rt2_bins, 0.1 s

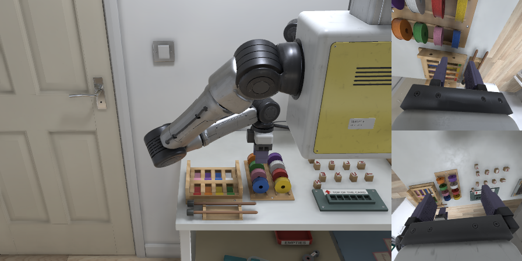R 541 33 329, 0 0 -100, 0 -100 0, 94. L 288 166 160, 0 0 -100, -100 2 0, 38. Base. Camera -732 363 824, 87 1 -49, 0 -100 -1

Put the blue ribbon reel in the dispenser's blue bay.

0 128 128 128 128 128 128 0 129 127 118 128 128 128 152 128 128 128
